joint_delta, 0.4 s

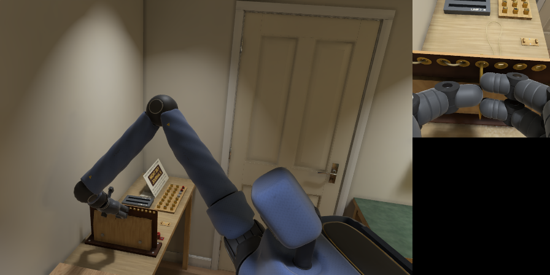R joints -30 136 -12 109 -71 0 -34, 484 -855 201, -29 -63 -72, -91 42 0, 0, tips 0 -10 157, 15 8 159, -15 9 159. Torso joints 645. Base. Camera 442 474 1073, -26 -91 -33, -97 25 7

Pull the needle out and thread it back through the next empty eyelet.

R494501502502496491507501t500501499i500498499m500500500 T499 B500500500
